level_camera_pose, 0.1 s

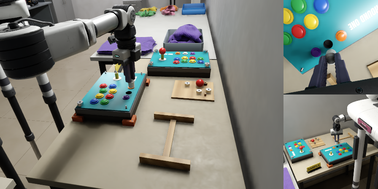R -68 360 708, 0 100 -1, 55 0 84, 16. Base. Camera 480, -4 52 85, 100 7 0
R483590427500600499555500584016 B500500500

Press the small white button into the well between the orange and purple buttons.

R481591428500600499555501584000
